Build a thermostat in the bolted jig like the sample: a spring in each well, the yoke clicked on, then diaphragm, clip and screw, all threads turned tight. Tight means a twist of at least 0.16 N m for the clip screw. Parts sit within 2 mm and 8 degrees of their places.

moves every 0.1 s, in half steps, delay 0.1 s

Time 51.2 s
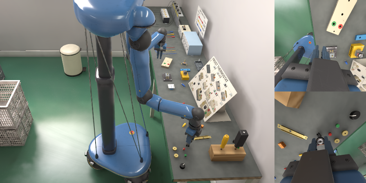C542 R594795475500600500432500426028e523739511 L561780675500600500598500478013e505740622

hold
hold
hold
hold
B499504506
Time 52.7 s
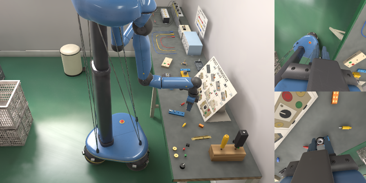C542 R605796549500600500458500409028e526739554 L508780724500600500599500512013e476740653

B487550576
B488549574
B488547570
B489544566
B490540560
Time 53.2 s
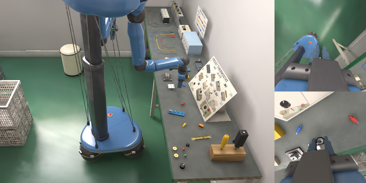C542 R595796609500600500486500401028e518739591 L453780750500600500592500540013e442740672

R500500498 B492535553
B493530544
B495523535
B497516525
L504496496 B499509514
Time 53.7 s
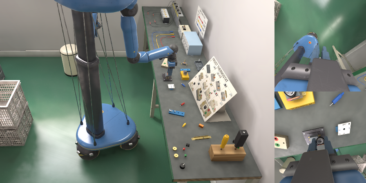C542 R581795643500600500503500400028e507739614 L416780757500600500583500555013e417740678

hold
hold
hold
hold
hold
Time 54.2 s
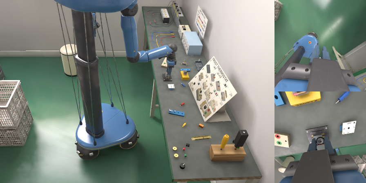C542 R580796645500600500505500400028e505739616 L414780756500600500583500556013e414740679

hold
hold
hold
hold
R498504506
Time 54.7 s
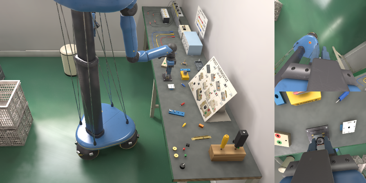C542 R580796645500600500505500400028e505739616 L413780757500600500582500557013e414740679

R494508512500498500500
R494512510
R496514506
hold
hold
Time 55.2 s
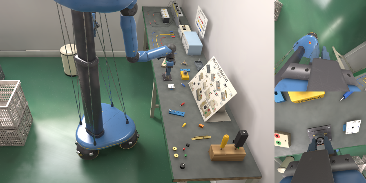C542 R579798648500600500506500400028e505739617 L413780757500600500583500557013e414740679

R500500500
hold
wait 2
R498500500
R498506500
R500512500
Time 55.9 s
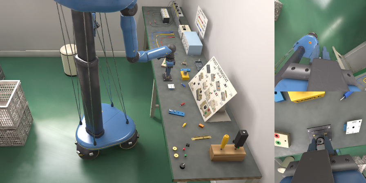C542 R579799648500600500505500400028e505739617 L413780757500600500583500557013e414740679

R500514500
R500516500
hold
R500512500500500502506
hold
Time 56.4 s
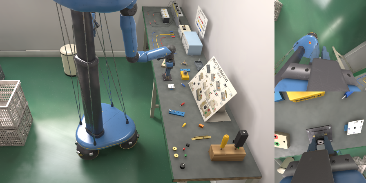C542 R578801648500600500505500400028e505739617 L413780757500600500583500557013e414740679

hold
hold
hold
hold
hold
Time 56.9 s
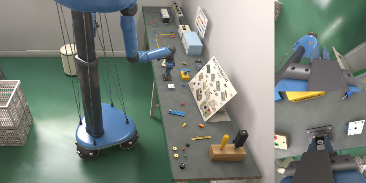C542 R579801648500600500505500400028e505739617 L413780757500600500583500557013e414740679

R500500500
hold
hold
hold
R500500500500500500513
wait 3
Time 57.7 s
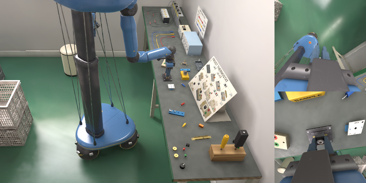C542 R579801648500600500505500400029e505739617 L413780757500600500583500557013e414740679

hold
hold
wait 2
R500486496500502500500
R500474488500510500500
R499468464500532500500
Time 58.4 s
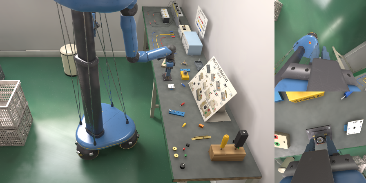C542 R579799647500600500504500400041e505739617 L413780757500600500583500557013e414740679

R498466438500556500500
R497470418500576500500
R497476406498586500500
R498482402498590500500
R498488402500590500500
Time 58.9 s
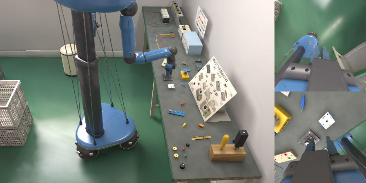C542 R578791627500600500443500418041e500740614 L413780757500600500583500557013e414740679

R498492404500590500500
R498494404498590500500
R498498402498588500500
R498500402498588500500
R500502402498590500500
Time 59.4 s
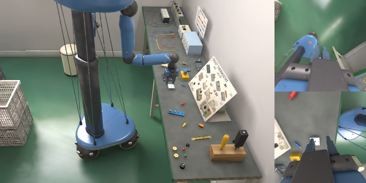C542 R577790600500600501401500490041e498740613 L413780757500600500582500557013e414740679

R500502404498590500500
R501504406498590500500
R499506406500590500500
R499508406500590500500
R499512410498590502500
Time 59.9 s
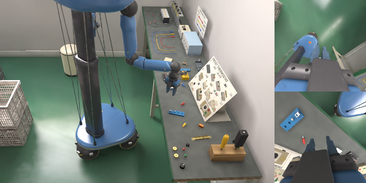C542 R576791574500600501428500569041e504739610 L413780757500600500583500557013e414740679

R499520414498590502500
R501526418498588500500
R499532430498582500500
R500534444498574500500
R501528460498554500500
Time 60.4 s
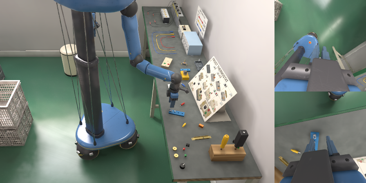C542 R575798552500600501502499600041e512738601 L413780757500600500583500557013e414740679

R499518476500532500500
R500508490500516498500
hold
hold
hold
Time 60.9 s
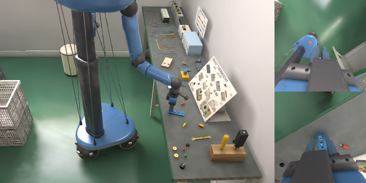C542 R575802547500600500525499597041e514737598 L413780757500600500583500557013e414740679

R500508500500500500485
R500518500
R500522500
R500520500
R500512500
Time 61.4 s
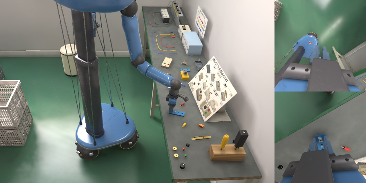C542 R575805548500600500525499597026e514737598 L413780757500600500583500557013e414740679

hold
hold
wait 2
R500500500498500502474
hold
R502498500500500500500
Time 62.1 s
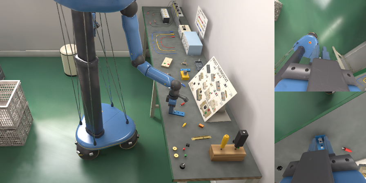C542 R575806548500600500525500597026e514737598 L413780757500600500583500557013e414740679

R500498500
hold
hold
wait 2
R500486500
R500470504500498500500
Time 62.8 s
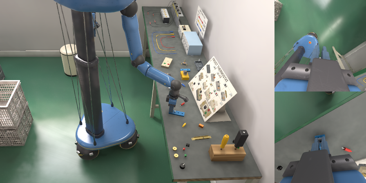C542 R575806548500600500525500597011e514737598 L413780757500600500583500557013e414740679

R501452520500488500500
R502442542500476500500
R501444574500460500500
R502456602502446500500
R502470616502438502500
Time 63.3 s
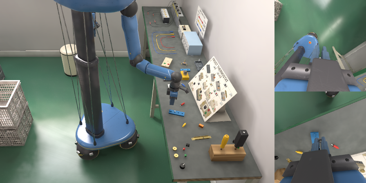C542 R576794557500600499507501600011e510738603 L413780756500600500582500557013e414740679

R502484620500436502500
R502496622502434500500
R502502622502434500500
R503504624502434500500
R503508624502432500500
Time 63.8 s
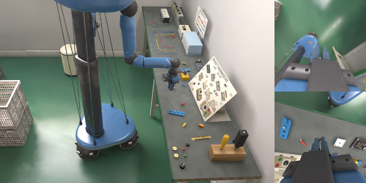C542 R577789590500600499449501586011e501740612 L413780757500600500583500557013e414740679

R503510624502432500500
R502510622502434500500
R502512622502434500500
R502512622502434500500
R504510614502438502500
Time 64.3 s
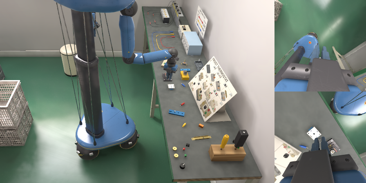C542 R578792623500600499408501538011e499740613 L413780757500600500583500557013e414740679

R504508600502446502500
R503506572502462500500
R500504546502476500500
R501502522502488500500
hold
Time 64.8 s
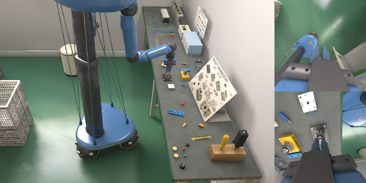C542 R579794646500600500400500496011e505739616 L413780757500600500583500556013e414740679

R500500500500500500500
hold
R500502500
R500508500
R500514500
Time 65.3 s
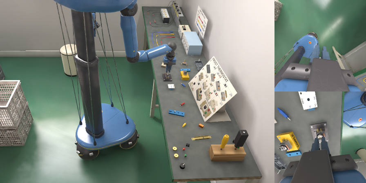C542 R579794647500600500400500495011e505739617 L413780757500600500583500557013e414740679

R500516498
R500518498
R500516500
R500512500
R500510500
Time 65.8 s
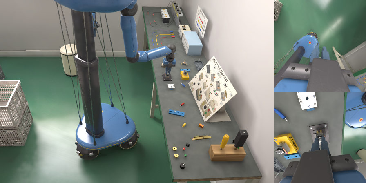C542 R579799647500600500400500495011e505739616 L413780757500600500583500557013e414740679

R500508500
R500504500
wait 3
R500500500
hold
hold
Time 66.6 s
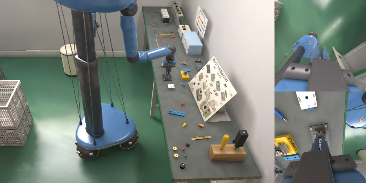C542 R579800647500600500400500495011e505739616 L413780757500600500583500557013e414740679

R500500500500500500513
hold
hold
hold
hold
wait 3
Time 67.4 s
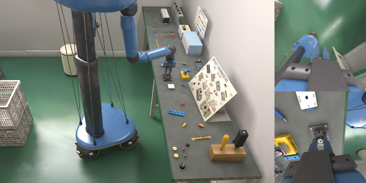C542 R579800647500600500400500495024e505739616 L413780757500600500583500557013e414740679

R500498498
R500498498500498500500
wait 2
R500498500500500500497
R500498500500500500496
hold
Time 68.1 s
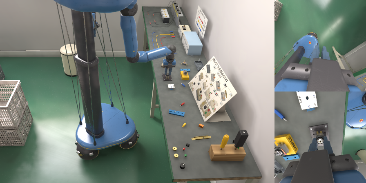C542 R579800647500600500400500494024e505739616 L413780757500600500583500557013e414740679

hold
R500500500500500500497
hold
R500500500500500500497
hold
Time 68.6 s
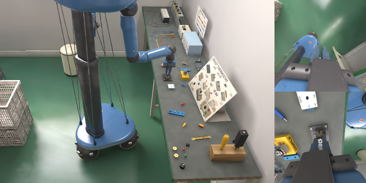C542 R579800647500600500400500494014e505739616 L413780757500600500583500557013e414740679

R500500500500500500497
hold
R500500500500500500497
hold
hold
hold
R500500500500500500512
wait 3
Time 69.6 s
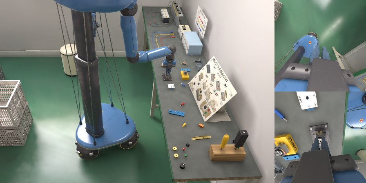C542 R579800647500600500400500494012e505739617 L413780757500600500583500557013e414740679

hold
hold
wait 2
R500486496
R502472488500496500500
R503470460500486500500
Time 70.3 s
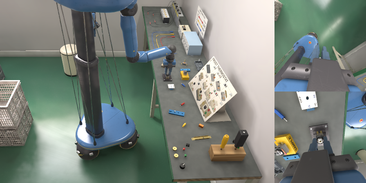C542 R579799647500600500400500494024e505739616 L413780757500600500583500557013e414740679

R503476428500476500500
R506482402500468500500
R508486388500462500500
R508490382500460500500
R508492380498460500500
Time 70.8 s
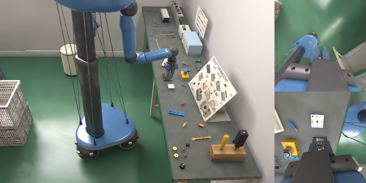C542 R580793626500600500405500470024e501740614 L413780757500600500583500557013e414740679

R508494380498458500500
R510494380498458500500
R510496380498460500500
R508498380498460500500
R510500378498458500500
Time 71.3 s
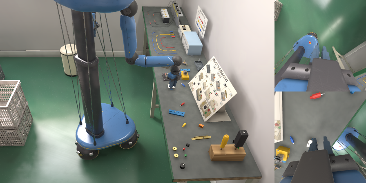C542 R582791593500600501423500436024e504739611 L413780757500600500582500557013e414740679

R510504380498458500500
R510510380498456500500
R508516384498456500500
R508530396498460500500
R507540414498464500500
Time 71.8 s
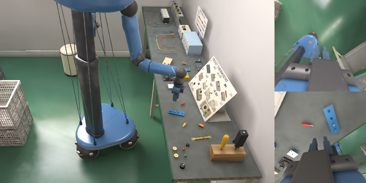C542 R583793560500600501455501411024e515737601 L413780757500600500582500557013e414740679

R504536442498474500500
R505524466498484500500
R503512486498492500500
hold
hold
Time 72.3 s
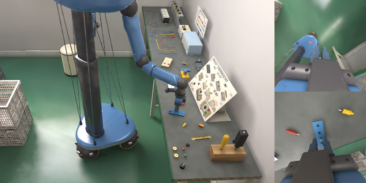C542 R585801545500600500475500403024e522734594 L413780757500600500583500557013e414740679

hold
R498510500
R498520500
R500522500
R500520500
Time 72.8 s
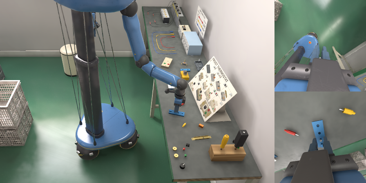C542 R584803546500600500475499403024e521734594 L413780757500600500583500557013e414740679

hold
hold
R500500500
hold
R500500500502500500476
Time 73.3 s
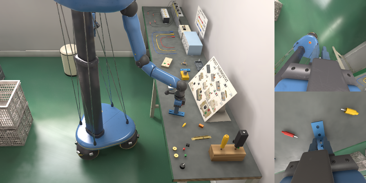C542 R584806546500600500475499403024e522734594 L413780757500600500583500557013e414740679

hold
hold
hold
hold
hold
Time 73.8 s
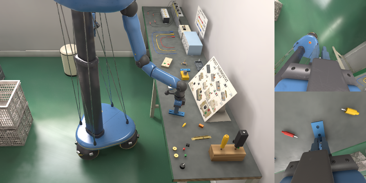C542 R584806546500600500475500403009e522734593 L413780757500600500583500557013e414740679

hold
hold
R500486498
R500470502500498500500
R499452516500488500500
R497440534500476500500
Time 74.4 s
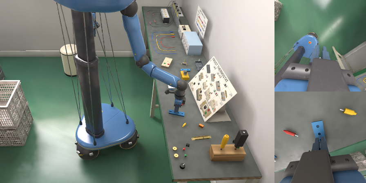C542 R584803545500600500476500403008e521734594 L413780757500600500583500557013e414740679

R494442564500458500500
R493454592500442500500
R494470608500438500500
R492484614500438500500
R492492616502440500500
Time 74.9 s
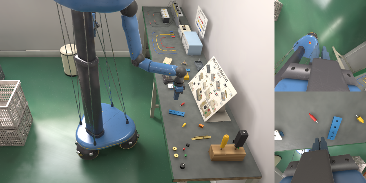C542 R583789565500600499518499402008e513738604 L413780757500600500582500557013e414740679

R492496616502442502500
R492500614502442502500
R492502616502444500500
R492502616502444500500
R492502616500444500500
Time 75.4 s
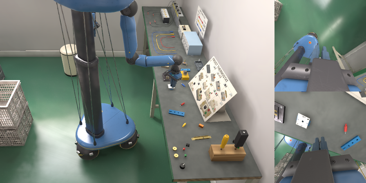C542 R581788597500600500567500426008e504740612 L413780757500600500583500557013e414740679

R492504616502444500500
R494506616502444500500
R494512614502444500500
R494514612502446500500
R494518604502450500500
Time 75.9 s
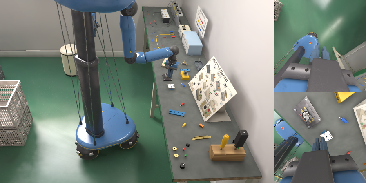C542 R580790628500600499595500470008e502740614 L413780757500600500583500557013e414740679

R493522590502456500500
R496518564502470500500
R499510538500482500500
R499506518
hold
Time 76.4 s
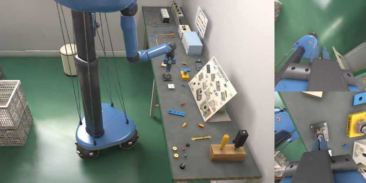C542 R579794649500600499600500504008e506739617 L413780757500600500583500557013e414740679

hold
hold
R500510500
R500520498
R500514498
